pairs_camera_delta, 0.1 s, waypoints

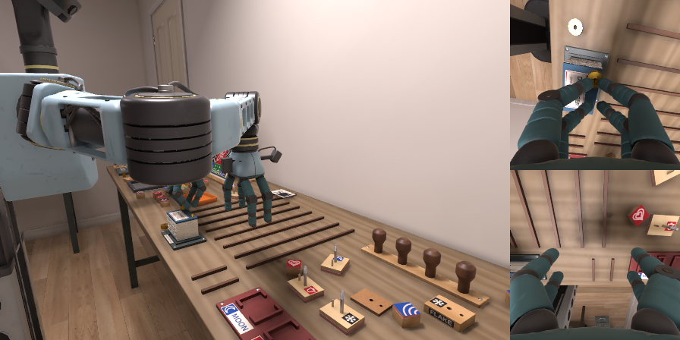R -18 89 662, 3 97 22, 51 17 -84, 94, tips 19 -55 131, 19 55 131, -19 55 131, -19 -55 131. L -187 88 833, 3 98 21, 76 -16 63, 5, tips 19 11 131, 19 -10 130, -19 -10 131, -19 10 131. Base. Camera 357, -4 -98 -22

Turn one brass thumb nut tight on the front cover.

R: position x=+1 y=+0 z=+1 rotation rx=-0.1 ry=+0.0 rz=+0.0 grip=+1 thumb thumb_x=+0 thumb_y=+0 thumb_z=+0 index index_x=+0 index_y=+0 index_z=+0 middle middle_x=+0 middle_y=+0 middle_z=+0 ring ring_x=+0 ring_y=+1 ring_z=+0 | L: position x=-15 y=+4 z=-2 rotation rx=+1.7 ry=+48.8 rz=+10.8 grip=-1 thumb thumb_x=+0 thumb_y=-2 thumb_z=+0 index index_x=+0 index_y=-2 index_z=+2 middle middle_x=+0 middle_y=+0 middle_z=+0 ring ring_x=+0 ring_y=+0 ring_z=+0 | base forward=+0 left=+0 turn_left=+0.0
